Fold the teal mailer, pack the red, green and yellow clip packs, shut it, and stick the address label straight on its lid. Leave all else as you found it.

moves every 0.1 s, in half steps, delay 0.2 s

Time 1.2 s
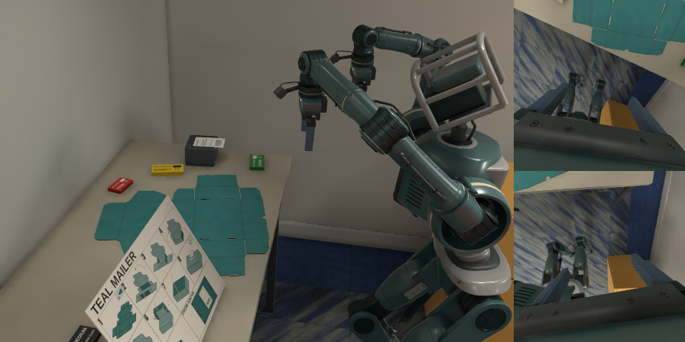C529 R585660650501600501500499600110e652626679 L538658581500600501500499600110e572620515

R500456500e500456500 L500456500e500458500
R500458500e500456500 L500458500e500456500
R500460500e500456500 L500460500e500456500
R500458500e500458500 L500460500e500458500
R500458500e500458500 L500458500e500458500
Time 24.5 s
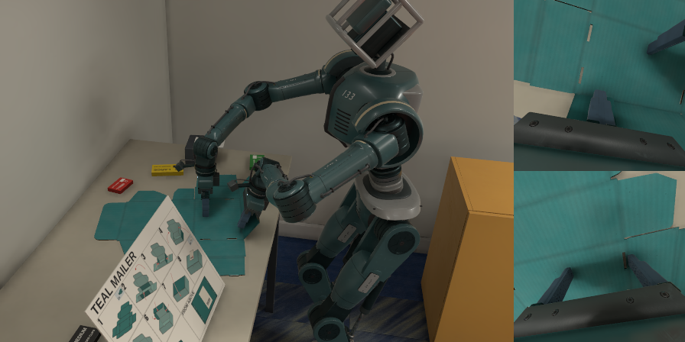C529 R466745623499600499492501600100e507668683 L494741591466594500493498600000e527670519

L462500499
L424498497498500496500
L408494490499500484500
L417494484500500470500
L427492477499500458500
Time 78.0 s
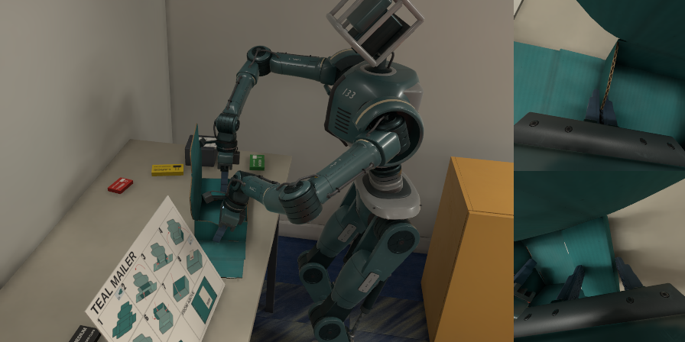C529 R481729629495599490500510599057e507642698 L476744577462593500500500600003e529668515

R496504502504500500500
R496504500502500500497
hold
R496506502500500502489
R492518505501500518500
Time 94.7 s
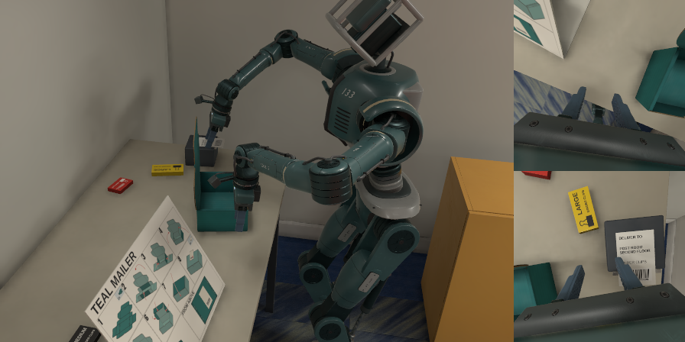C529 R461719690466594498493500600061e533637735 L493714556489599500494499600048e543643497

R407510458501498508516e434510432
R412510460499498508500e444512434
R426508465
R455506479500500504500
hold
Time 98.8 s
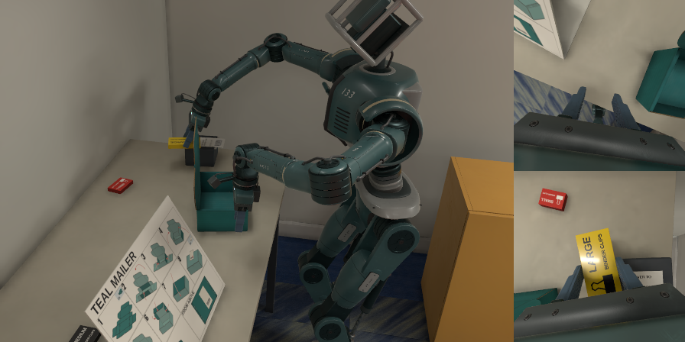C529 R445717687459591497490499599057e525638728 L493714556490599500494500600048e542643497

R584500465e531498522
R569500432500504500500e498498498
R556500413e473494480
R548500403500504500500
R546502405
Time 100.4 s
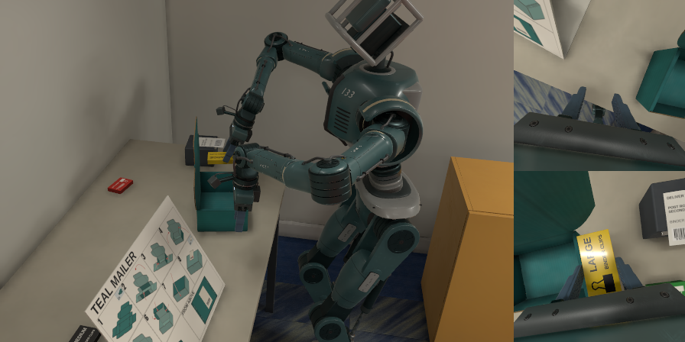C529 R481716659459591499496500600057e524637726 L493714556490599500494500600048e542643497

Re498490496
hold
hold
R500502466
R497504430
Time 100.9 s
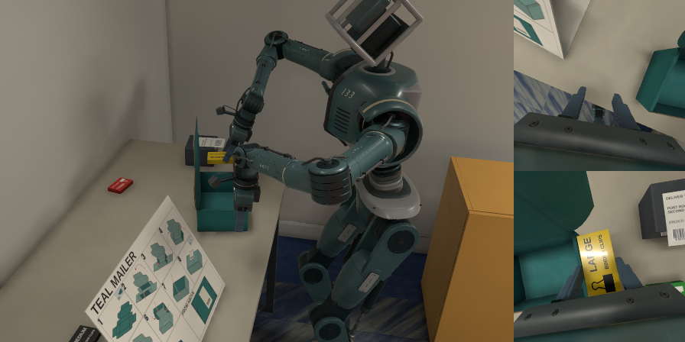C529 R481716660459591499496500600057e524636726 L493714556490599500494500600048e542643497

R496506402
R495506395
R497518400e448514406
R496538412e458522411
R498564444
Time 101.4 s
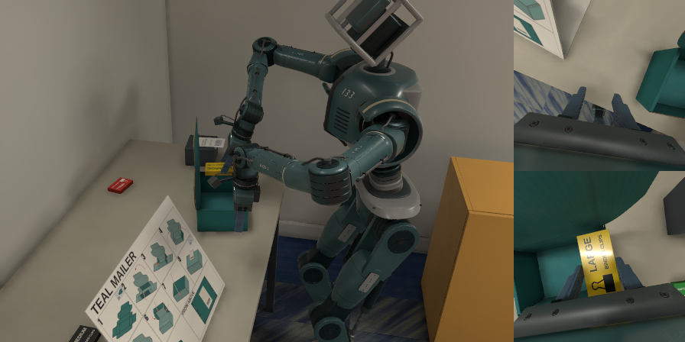C529 R480718640460592499496499600057e513638711 L493714556490599500494500600048e542643497

R500584476
R500584498
R500570502
R500554502e499530486
R500544500500500500511
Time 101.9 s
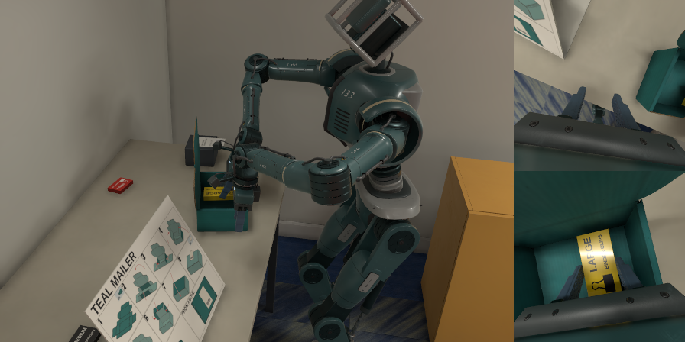C529 R479736630460592499496499600057e506649697 L493714556490599500494500600048e542643497

R500524500
hold
hold
R500494502
R502464500501500492500
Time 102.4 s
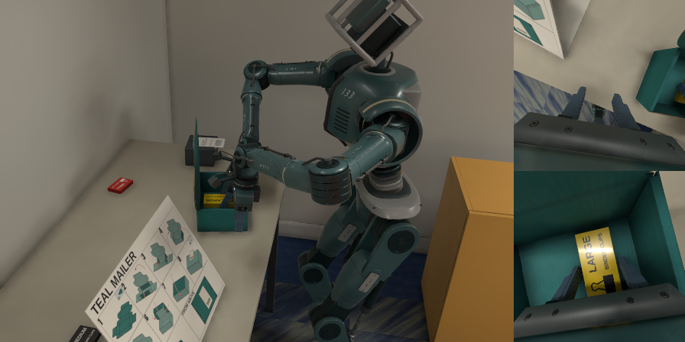C529 R479743630460592499496500600068e506654695 L493714556490599500494500600048e542643497

R506430500501500482500
R508404499502500476500e501434518
R514400507500504474500e507432520
R522422536497522478500
R530454568495544482506
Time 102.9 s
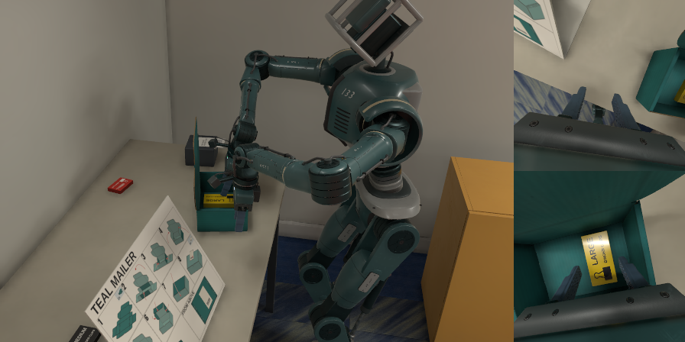C529 R481728630471596500496499600068e506646697 L493714556490599500494500600048e542643497

R538484591493560486500
R539496603493568491500
R541504605492570493500e556504588
R541506605493570491507e564502586
R541506605495570492500e571504583
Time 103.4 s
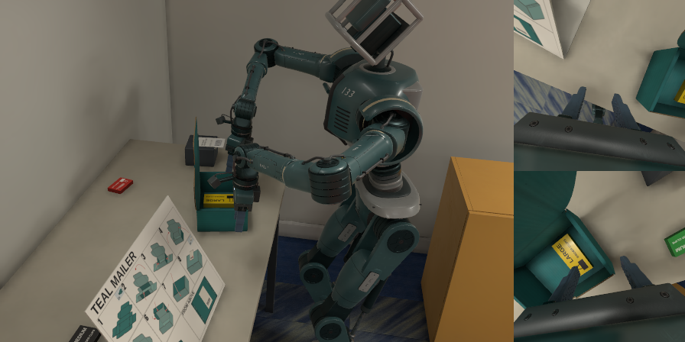C529 R489720650485599503541503591074e514640714 L493714556490599500494500600048e542642497

R539504605495570492500e579506579
R541506607494570494500e589508576
R541506607492568493509
R541504605493568491500
R539504603495568492500
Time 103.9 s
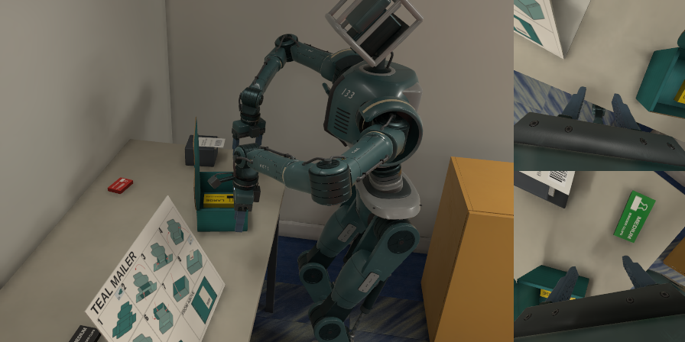C529 R500721677494600504587504549085e534641736 L493714556490599500494500600048e542643497

R536504589496558494500
R529504570496546496500
R515502539498526496500
hold
hold
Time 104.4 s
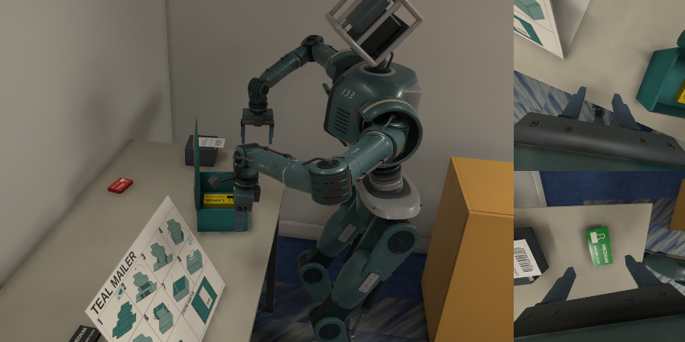C529 R508722700500600500600500500090e560645749 L493714556490599500494500600048e542643497

hold
R502536502500500500492
R502574504
R504588504
R502578504e470506492
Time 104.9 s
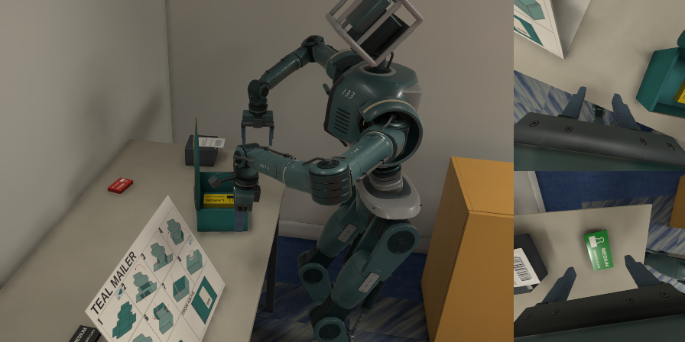C529 R509727701501600500600499498084e560645749 L493714556490599500494500600048e542643497

R502564502500500502500
R500552502500500502465
R502532500
hold
hold
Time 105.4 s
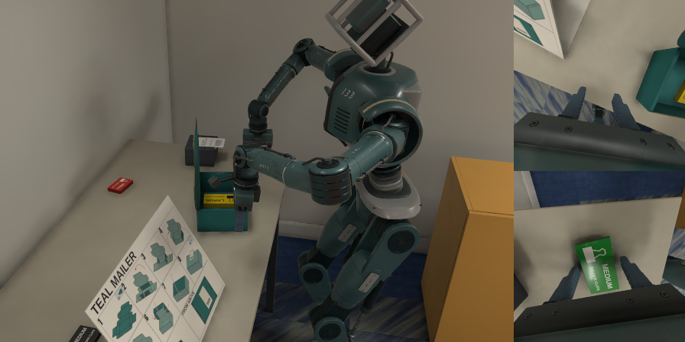C529 R509744701501600500600499499069e553648746 L493714556490599500494500600048e542643497

hold
hold
R498494500
R498468500
R500436498
R500412500
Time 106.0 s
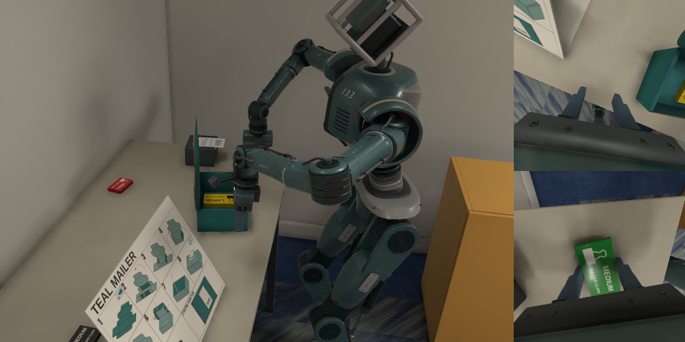C529 R509744701501600499600499499055e552648746 L493714556490599500494500600048e542643497

R500404498500498500500
R497410492500492500500
R491426481500482498500
R478456462500460498500
R469482446500438500500
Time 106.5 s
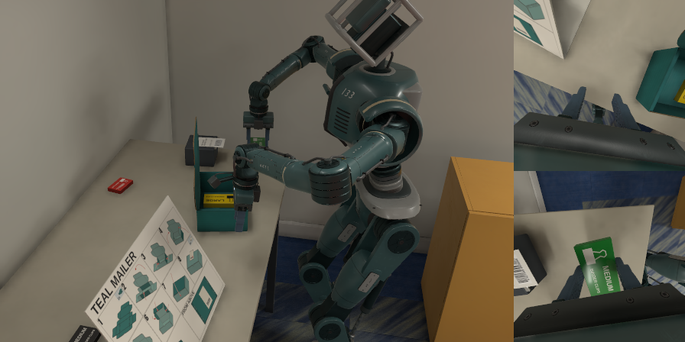C529 R509724701500600499600500501055e561645749 L493714556490599500494500600048e542643497

R464498437500428500500
R464500435500428500500
R464500434500426500500e424486461 Le498500500
R464500434500426500500
R464498435500426500500
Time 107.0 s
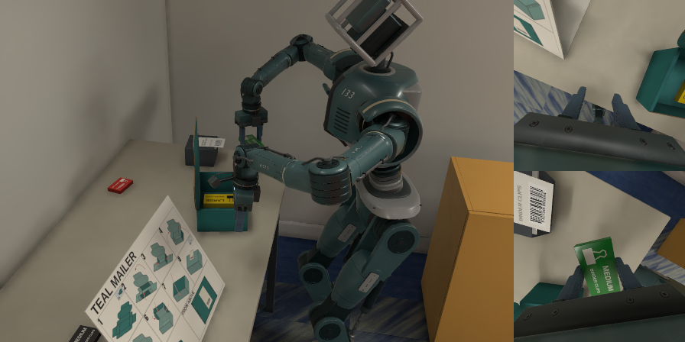C529 R501718688501600500587499550055e547643744 L493714556490599500494500600048e542643497

R466500436498426500500
R464500437498428500500
R464498435500428500500e443492450
R466498438500430500500e446492444
R471500446500438500500e457496453
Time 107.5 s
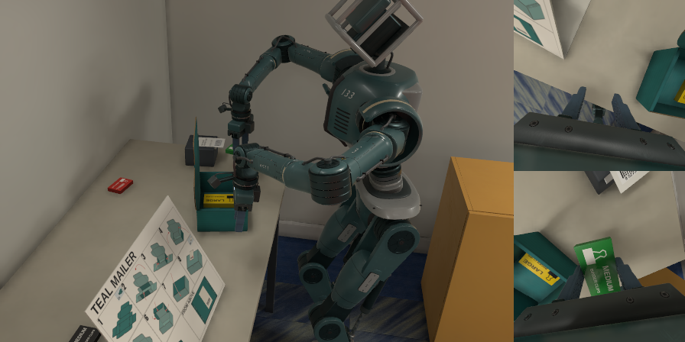C529 R492718671501600500537499593055e529641732 L493714556490599500494500600048e542643497

R482500469500462500500
hold
hold
R500500500
R500500494 L500500500500500498500
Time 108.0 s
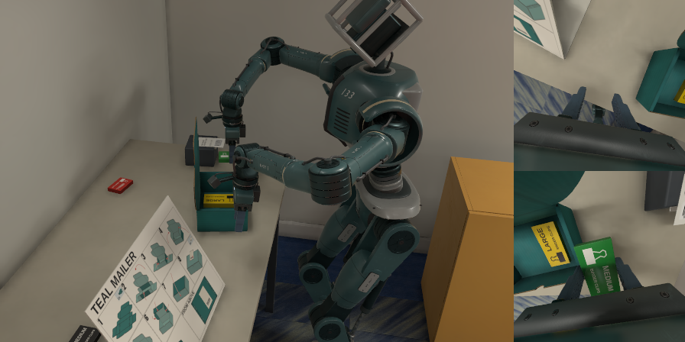C529 R487718660501600501496499600055e520640723 L493714556490599500494500600048e542643497

R498500468 L500500500499498492500
R494500437 L500500500499498488500
R490500411 L498500500501500490500
R489500397e451498417
R487498393
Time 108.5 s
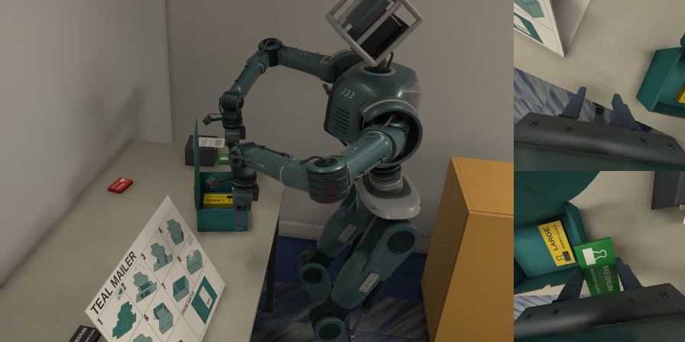C529 R486718654501600501496499600055e517641718 L493714556494600499493501600048e541643498

R487498391
R489498391
R489504393
R490518403e480514408
R491540417
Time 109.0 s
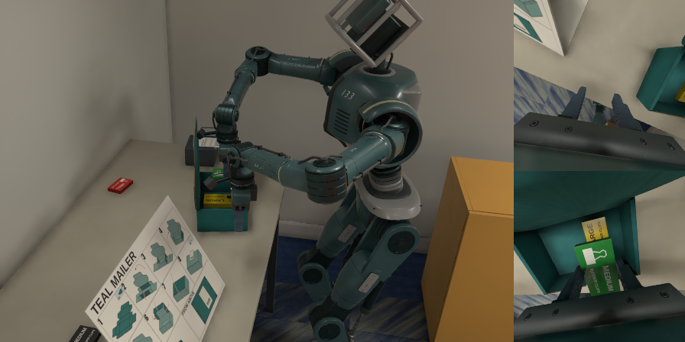C529 R483718626501600501496499600055e505642694 L493714556496600500493500600048e541643498

R493566449
R497586484
R498584500
R500572502
R500556502500498502500
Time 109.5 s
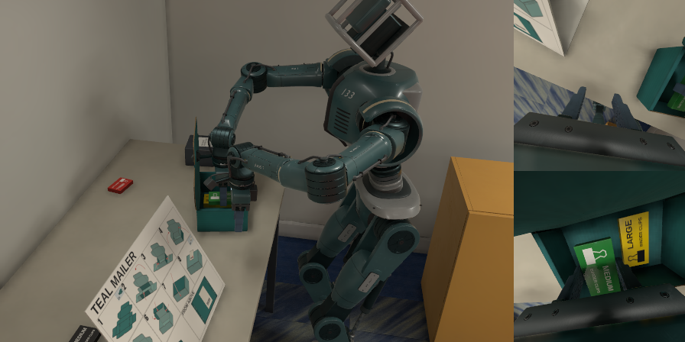C529 R481730609501600501496499600055e503651676 L493714556496600500493500600048e540643498

R500544502e503518490
R500524502
hold
R500500500
hold
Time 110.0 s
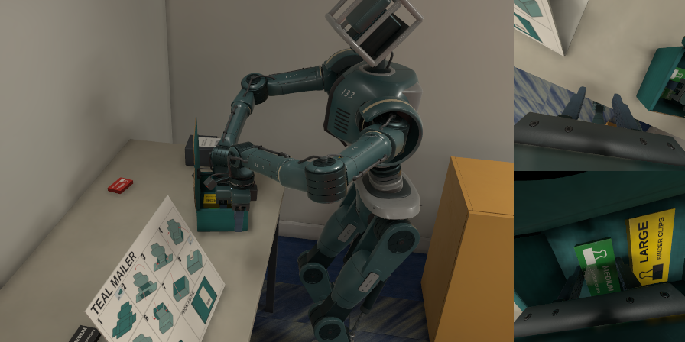C529 R481744610500600501495499600055e504658674 L493714556496600500493500600048e540643498

R500500500500500500511
hold
hold
hold
R500494500
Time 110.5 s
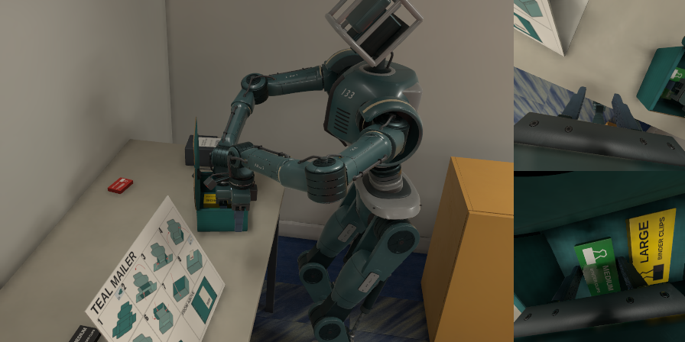C529 R481744610500600501495499600066e504658674 L493714556496600500493500600048e540643498

R502464500
R502430498
R504402500
R506398506500502500500e496438526
R506416536500506500500
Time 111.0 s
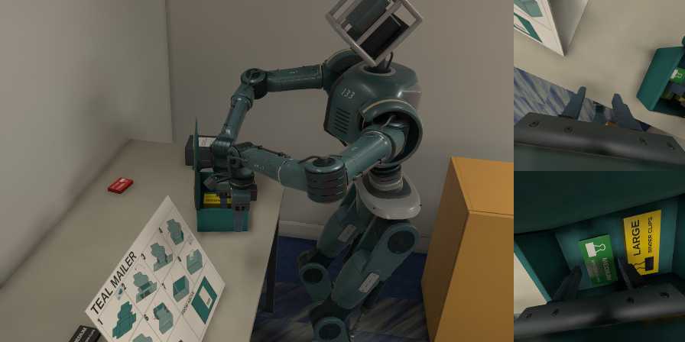C529 R482735609500600501495499600066e503654675 L493714556496600500493500600048e540643498

R505442571502510502505
R506472599504514502500
R507490607504516502500 L500500500
R507498611504516502500e528486592
R507498613504516504506e534480588
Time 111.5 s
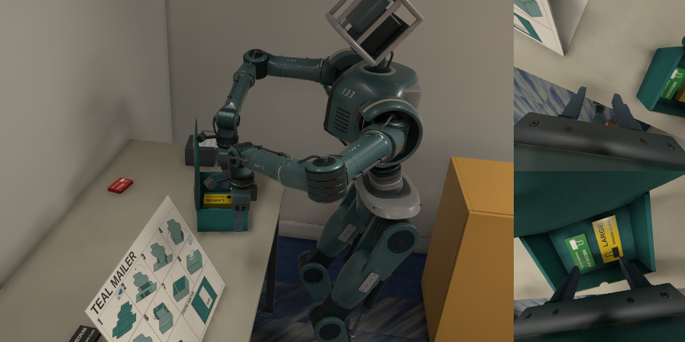C529 R483718625498600502503498600071e504642690 L493714556496600500493500600048e540643498

R507498611504516504500
R507498613504516502500
R505496613504516502500
R507498611504514502506
R507498611504514504500e561492572
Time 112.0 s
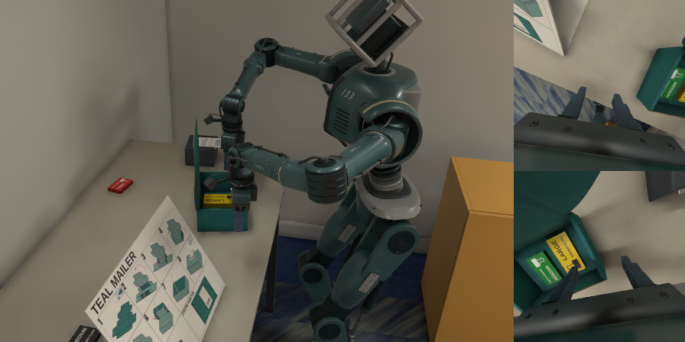C529 R485718654495600505518496598077e514639714 L493714556496600500493500600048e541643498

R507496611504516504500
R507496611504516502500
R509498613506516502506
R507498613506516504500
R507498613504516504500
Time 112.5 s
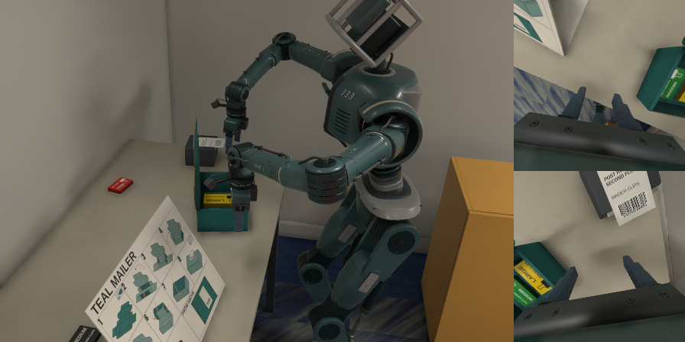C529 R486717683493599509531494595087e531639734 L493714556496600500493500600048e541643498

R507496611504516502500e570506539
R507496611504516502505e568504533
R507498609504516504500e564506526
R509498611504516504500
R509496611504516504500
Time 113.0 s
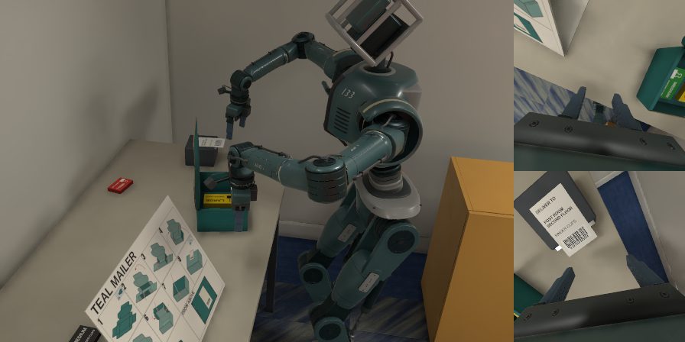C529 R488716712491599513545492589094e550641745 L493714556496600500493500600048e541643498

R507496613504516504506
R507498611504516504500
R507498611504516502500
R507496611504516502500
R507496611504516504510
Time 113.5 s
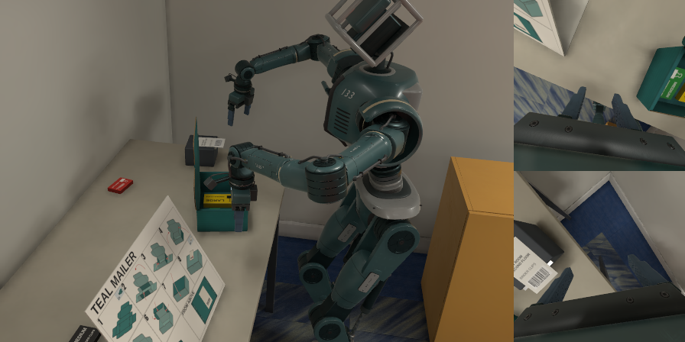C529 R490715740490598517557492582100e565644750 L493714556496600500493500600048e541643498

R507498611506516504500
R507498607506516504500
R508496599504514504500
R506496591504512504500
R503496574504510502500
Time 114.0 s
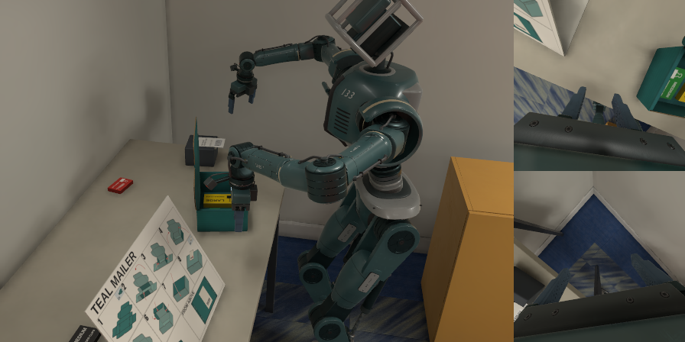C529 R491715769490597522569491572110e570645751 L493714556496600500493500600048e541643498

R502498554502508502500
R502500530
hold
hold
hold
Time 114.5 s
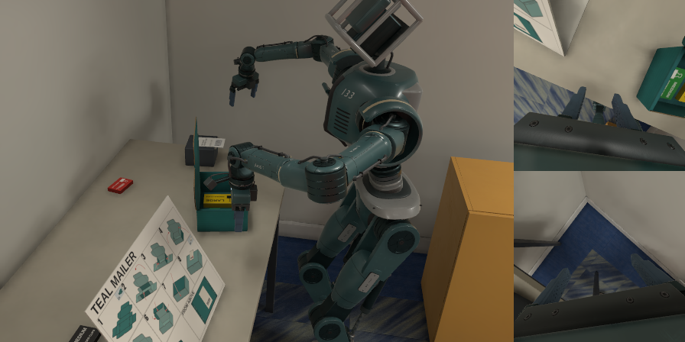C529 R492714784489597523573492567110e569645751 L493714556496600500493500600048e541643498

hold
hold
B500499505
B499498514
B498497524
B497496534
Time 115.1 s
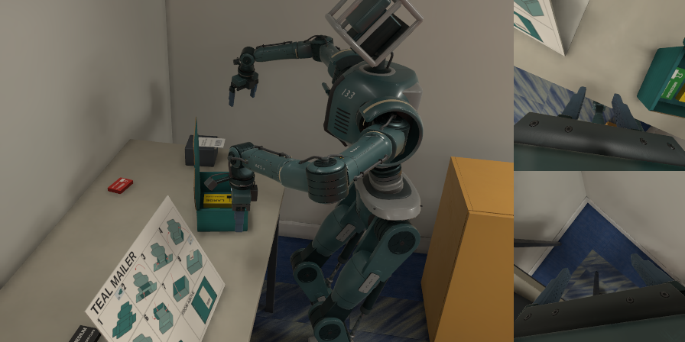C529 R491714783489597524573492568110e568645751 L493714555496600500493500600048e541643498

B497494543
B497493552
B496491560
B496491566
B495490572
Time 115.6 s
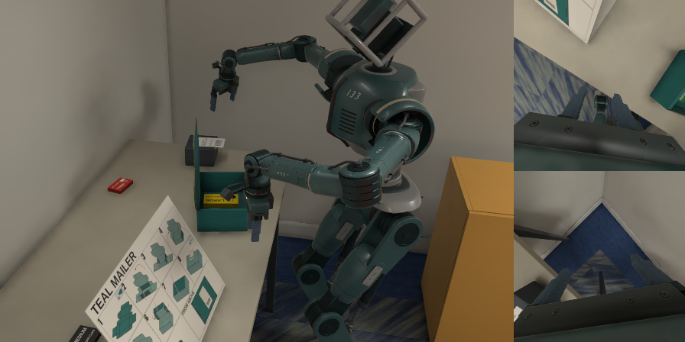C529 R469714768486597522562492578110e552645748 L505714543496600499478500598048e558643494

B495489577
B495488580
R499500502 B495488583
B495489585
B495489585
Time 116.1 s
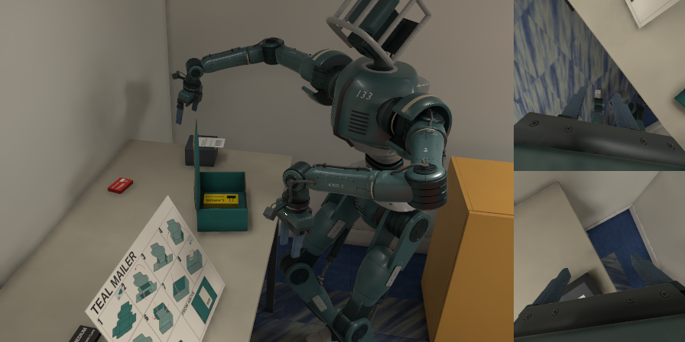C529 R434714734480597517539492592110e521645738 L530714527497600498452500588048e593643494

B495489582
B494488581
B495489577
B495490571
B496491564
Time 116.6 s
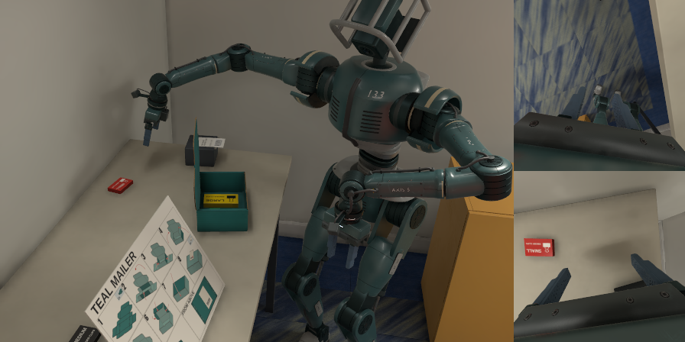C529 R409714687476597511510492599110e490645716 L562714518497600497428500570048e632643505

B496492559
B497493550
B497494541
B498496532
B498497523
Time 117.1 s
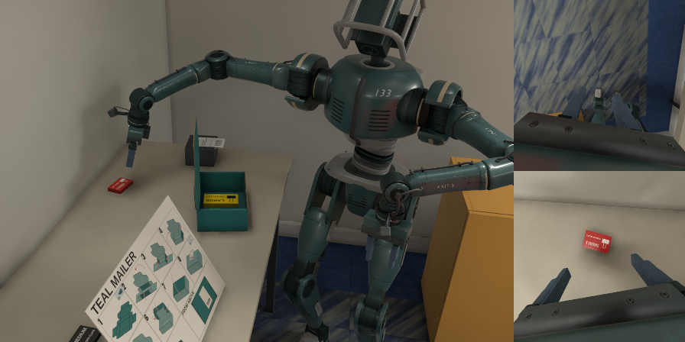C529 R400714650474597505488492599110e472645694 L585714517498600497415500553048e658643521

B499499512
hold
hold
hold
hold
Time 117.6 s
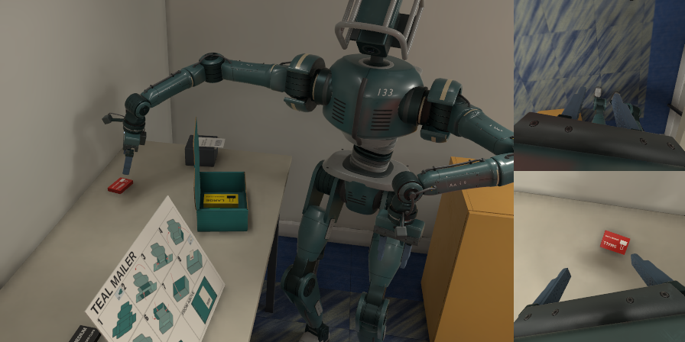C529 R399714640474597504483492598110e468645686 L592714518498600497412500548048e666643527

R487514518497532511500
R476526536493562520500
R469534544491576525500
R470532541492572523500
R482520526495548516500
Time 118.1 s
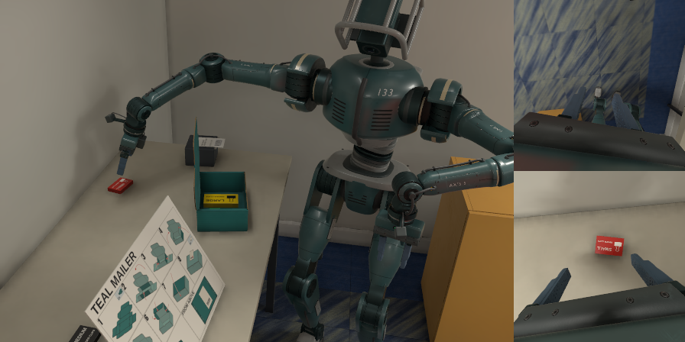C529 R396718644468594509511495599110e468645687 L591714518498600497412500548048e666643527

R493506508
hold
hold
R493534508500498500496 L475500500502502499492
R486568517500496500500 L448500501504502498500
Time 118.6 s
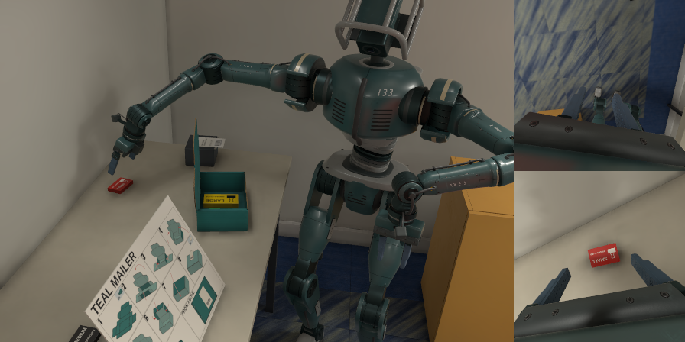C529 R392721649462591516539500592110e468646685 L591714518498600497412500548048e666643527

R481584520 L433500503505502497500
R484576513500496500500 L439500501505502497500
R490560508 L464500501
R496548505 L487500501
R498528501
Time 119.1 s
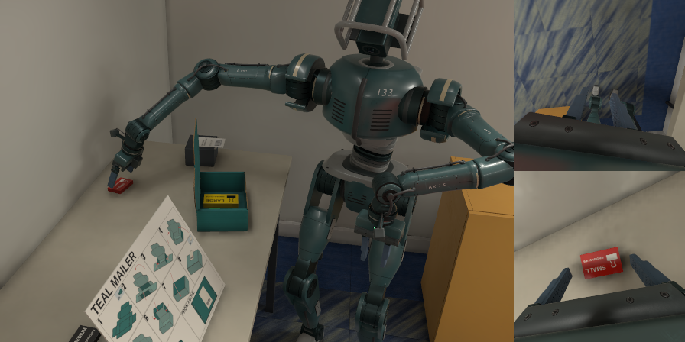C529 R389738652462591515536500593106e465648679 L579714518500600500413500550040e654644524

hold
hold
R500500500500500500465
hold
hold
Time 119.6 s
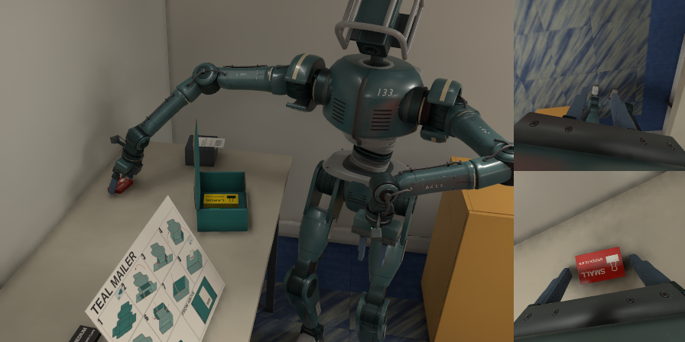C529 R389743653462591515536500593106e464651675 L578714518500600500413500550040e652644524

hold
hold
hold
R502494499
R507464496
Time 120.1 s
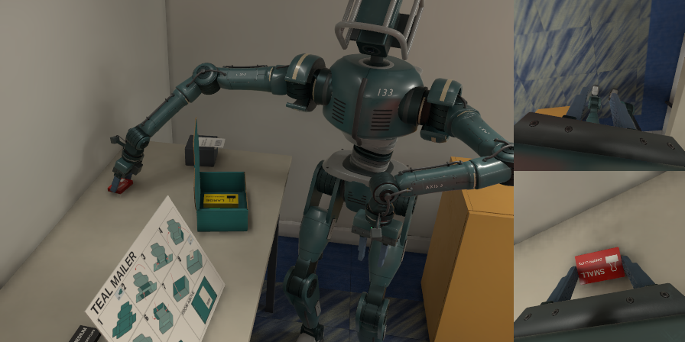C529 R389743653462591515536500593078e464651675 L578714518500600500413500550040e652644524

R513430495500500500492
R519404494
R521392493
R518388492499496498500
R518390490499488498500
